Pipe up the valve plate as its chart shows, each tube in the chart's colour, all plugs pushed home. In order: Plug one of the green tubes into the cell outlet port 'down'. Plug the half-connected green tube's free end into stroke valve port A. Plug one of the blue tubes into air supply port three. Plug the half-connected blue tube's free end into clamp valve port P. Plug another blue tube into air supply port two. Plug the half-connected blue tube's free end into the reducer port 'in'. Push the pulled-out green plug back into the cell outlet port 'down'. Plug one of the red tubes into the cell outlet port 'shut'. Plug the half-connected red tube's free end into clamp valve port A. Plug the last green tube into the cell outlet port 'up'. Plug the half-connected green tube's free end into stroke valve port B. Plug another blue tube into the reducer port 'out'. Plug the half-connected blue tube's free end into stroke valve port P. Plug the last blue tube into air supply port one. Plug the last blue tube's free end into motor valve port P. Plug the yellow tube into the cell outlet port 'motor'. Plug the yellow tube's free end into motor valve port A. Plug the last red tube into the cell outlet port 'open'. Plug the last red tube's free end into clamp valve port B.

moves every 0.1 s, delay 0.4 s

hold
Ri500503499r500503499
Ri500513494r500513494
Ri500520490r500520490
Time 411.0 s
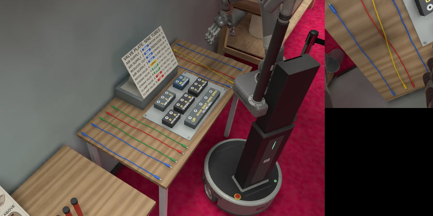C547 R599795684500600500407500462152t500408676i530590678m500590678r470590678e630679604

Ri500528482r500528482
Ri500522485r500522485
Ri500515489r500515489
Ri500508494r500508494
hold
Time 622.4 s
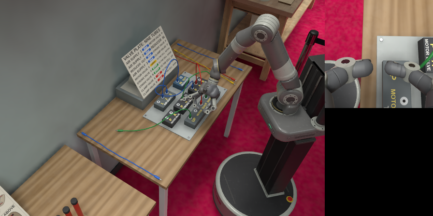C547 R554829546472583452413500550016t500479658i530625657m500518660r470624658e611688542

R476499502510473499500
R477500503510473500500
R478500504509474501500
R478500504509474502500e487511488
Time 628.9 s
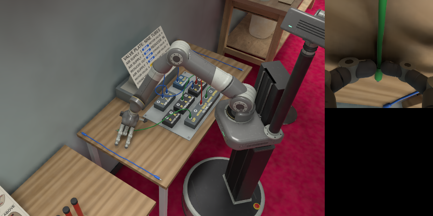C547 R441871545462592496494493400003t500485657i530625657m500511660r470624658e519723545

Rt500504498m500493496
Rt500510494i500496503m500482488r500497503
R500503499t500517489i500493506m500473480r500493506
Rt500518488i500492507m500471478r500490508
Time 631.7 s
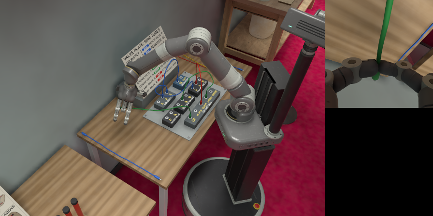C547 R447815548480598497484493402000t500487659i530600675m500508661r470595676e542693528

R544471527498506487500
R549483530498506487500
R552493531497506487500
R553498532497505487500
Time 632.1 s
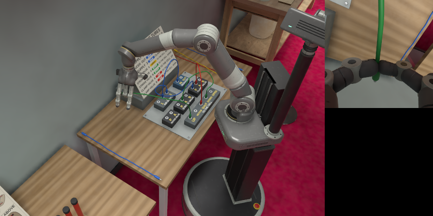C547 R457791554496600496476495403000t500487659i530601675m500508661r470595676e549688528

R554500532497505488500
R554501532496506488500
R554501532496506488500
R553501532496506488500
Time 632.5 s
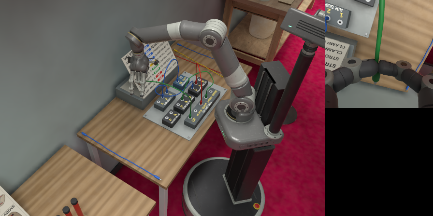C547 R479784566513599492467496406000t500487659i530601675m500508661r470595676e556685532

R553500532496505488500
R554501532496505489500
R555501532497505489500
R555502531496505490500e498505513
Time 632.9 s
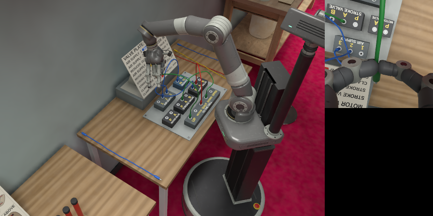C547 R503784580527595484459497409000t500487659i530601675m500508661r470595676e559684536

R553508529496505490500
R548518526496504490500
R536536520496504491500
R523553513497504493500
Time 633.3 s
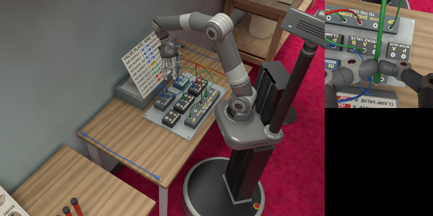C547 R528784593539589477452498412000t500487659i530601675m500508661r470595676e561685542

R511560506499502496500
R504561502
R502562500
R500561500
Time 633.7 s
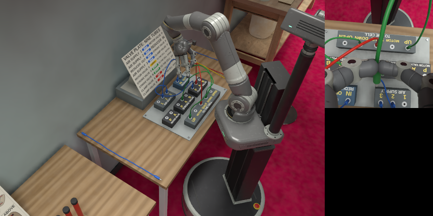C547 R546796603548581468445499416000t500487659i530601675m500508661r470595676e554692553

R499555500
R499546500501500501500
R499535500
R499524500
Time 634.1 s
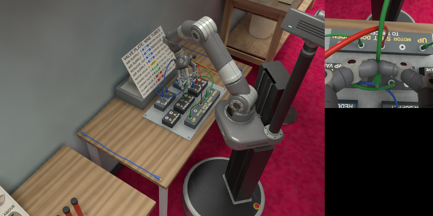C547 R549823604550579466444500417000t500487659i530601675m500508661r470595676e544704562

R500512500
hold
Rt500518487m500472479r500499500
Rt500515490i500505497m500477484r500497501
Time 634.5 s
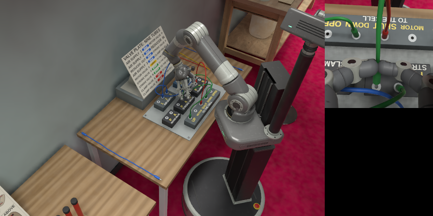C547 R548842604550579466444500417000t500487659i530601675m500508661r470595676e539714568

Rt500512492i500504498m500482488r500494502
Rt500510493i500505497m500484490r500497501
Rr500501500
Ri500503498
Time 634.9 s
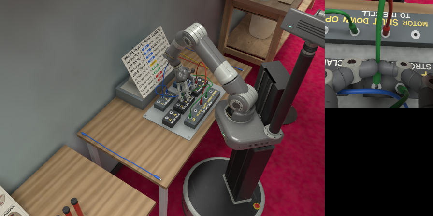C547 R548844604550580467444500417000t500487659i530601675m500508661r470594676e539714568

Rr500503499
R499501500499500499500
R496507502496500494500
R494513504493500490500
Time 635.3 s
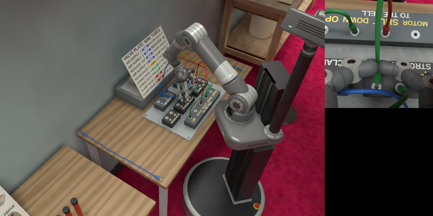C547 R548844604550580467444500417000t500486660i530606672m500508662r470592677e539714568

R494516504494500491500t500512493i500499500m500482489r500501500
R496515503496500495500t500514491m500480486
R498512502t500515490i500499501m500477484
R499511502t500517489i500496502m500475482
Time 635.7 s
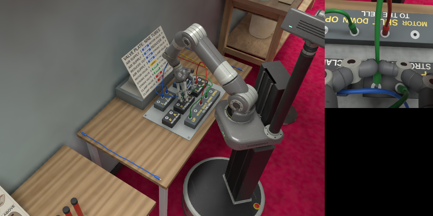C547 R547845605554576464444500417000t500486660i530607671m500508662r470593677e535721571

R499509502t500518487m500473479
R497508503t500516489i500502498m500476483r500501499
R494506504t500514491i500509494m500479486r500503498
R491503506t500511492i500514491m500482489r500506497
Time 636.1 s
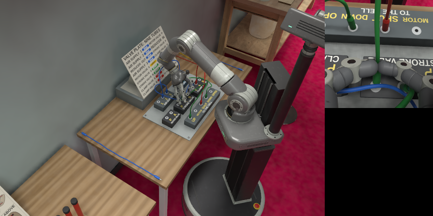C547 R545850606559570461444500417000t500487660i530607671m500508661r470595677e532728573

R489502507t500509494i500513492m500486492r500509496
R488503507t500507495i500512492m500489494r500510495
R489504507499499500500t500507496i500510493m500490495r500509494
R489505506i500506495m500490494r500508495
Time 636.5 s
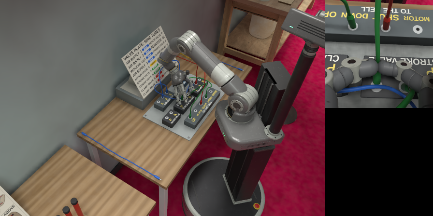C547 R545850606559571461444500417000t500487660i530602674m500508661r470597675e533729574

R489506505t500508496i500504497m500489494r500506496
R489507504t500509495m500488493
R492506503m500487493
R493506502
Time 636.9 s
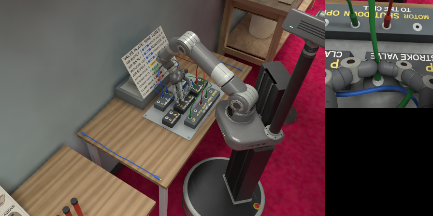C547 R543849608560570461444501417000t500486659i530615666m500508661r470607670e532730574

Rt500510495m500486492r500499501
Ri500499500m500485492
Rm500484491r500498501
Rt500511494i500499501r500498501
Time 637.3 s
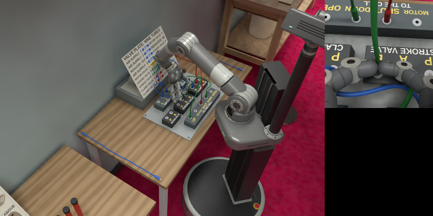C547 R541849609560570461445501416000t500486659i530617664m500508661r470612667e531732574

Ri500495504m500483490r500498501
Rt500512494i500494504m500482490r500498501
Rt500512493i500499501m500482489
Rt500513493i500503498m500481489r500498502
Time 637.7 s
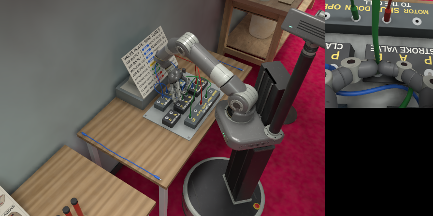C547 R540849609560570461445501416000t500486659i530616664m500508661r470611668e531731574

R497501501m500480488r500498501
R497493501i500503498r500497502
R500486499500501501500t500514492m500479487e502488494
R506482496501501503500t500515491i500499501m500478486r500498501
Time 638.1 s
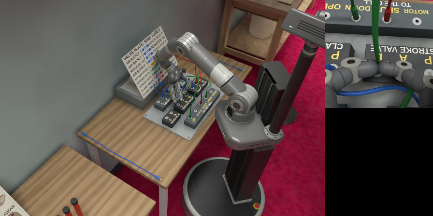C547 R540849610560570461445501416000t500486658i530610669m500508661r470608669e531731574

R512485492503501505500t500515490m500478484r500498501
R517495490505501507500i500499501m500477484r500498501
R516500490505500507500t500516489i500499501m500476483r500497502
R512500491503500505500i500498501r500497502
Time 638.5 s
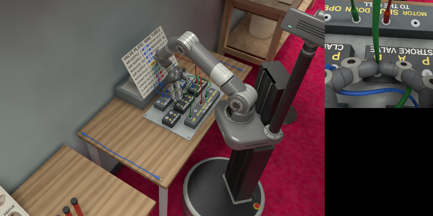C547 R541846609559571461445500416000t500486660i530614666m500508662r470606671e533726572

R506500494501500503500m500475482r500497502
Rt500517488i500499501r500497501
Rt500514491i500494504m500479486r500495502
R500500500t500511493i500492505m500484490r500494503
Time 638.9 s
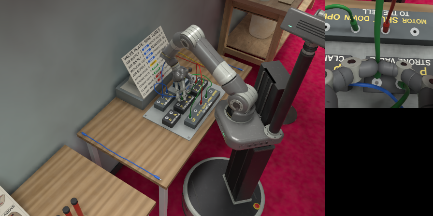C547 R547844605551579466445500417000t500487660i530613667m500508662r470603672e538715568

Ri500495503r500495502
Ri500497502
Ri500497501
Ri500497501
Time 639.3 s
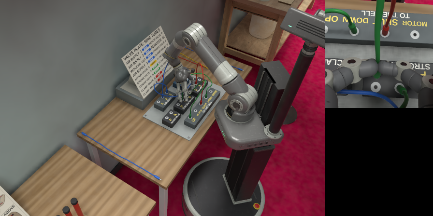C547 R548844604550580466445500417000t500487660i530609670m500508662r470598674e539714568

R497503502i500499501
R492507506501500500500i500496502
R490510507i500497502
R492511505i500501499
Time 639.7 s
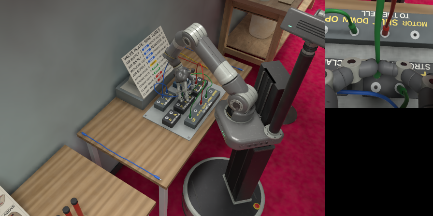C547 R548844604550580466445500417000t500486660i530602673m500508662r470594676e539714568

R496511503i500501499
R498509502
R499507501t500513491i500498501m500481487
R498507501t500514491i500497501m500478485
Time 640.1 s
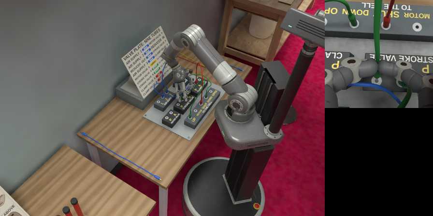C547 R545847606550580467444500417000t500486660i530600675m500508662r470594676e537718569

R495507503t500516489m500476483
R492505505t500517488m500473481
R490505505t500519487i500497501m500471478
R489505505t500520486i500497501m500470477
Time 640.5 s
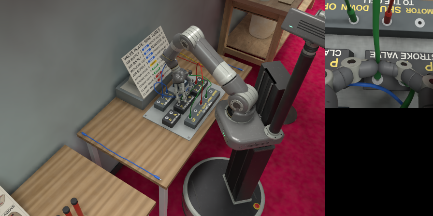C547 R545849607550580467444501417000t500487659i530600674m500508661r470594676e536720570

R491506503
R492506503t500519487
R494505503
R495506502
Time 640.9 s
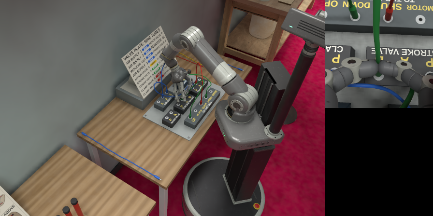C547 R542849609550580468444501417000t500487659i530596676m500508661r470594676e536721571

R496506502
R497506501
hold
Rm500470478
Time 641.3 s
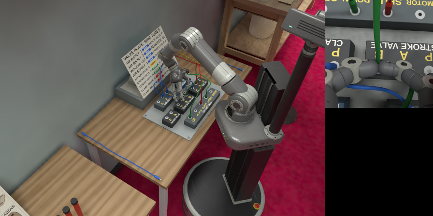C547 R540849610550580468445501417000t500487659i530595676m500508661r470594676e535722571

hold
R497506501
R498508501
R498509500
R498510500
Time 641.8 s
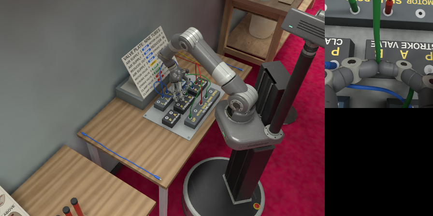C547 R540849610550580468445501417000t500487659i530595676m500508661r470594676e535722571

R499510500
R499511500
hold
hold
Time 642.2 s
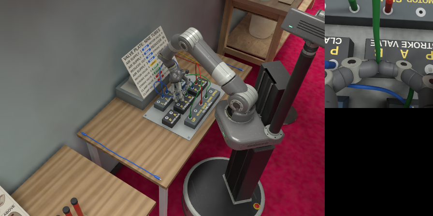C547 R540850610550580467445500417000t500487659i530595676m500508661r470594676e535723572

hold
R500506499
R500501499m500471479r500501500
R500501500t500513491i500508496m500479485r500508496
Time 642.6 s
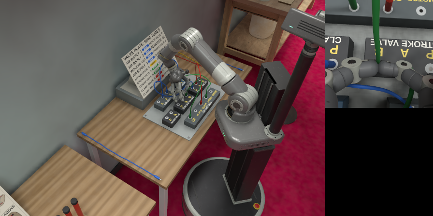C547 R540851610549581468445500417000t500487658i530595676m500508661r470594676e535723572

Rt500502496i500517491m500497494r500520489
Rt500493499i500526483m500509499r500523486
R499502500t500492499i500521486m500511499r500520487
Rt500491500i500515488m500512500r500513490
Rt500493500i500507495m500511501r500508493
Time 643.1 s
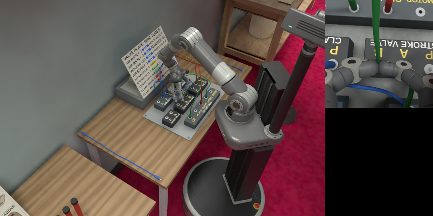C547 R540850610550580467445500417000t500487659i530598675m500508661r470598675e535723572

Ri500504497m500510502
Rt500497501
Rm500508503
hold
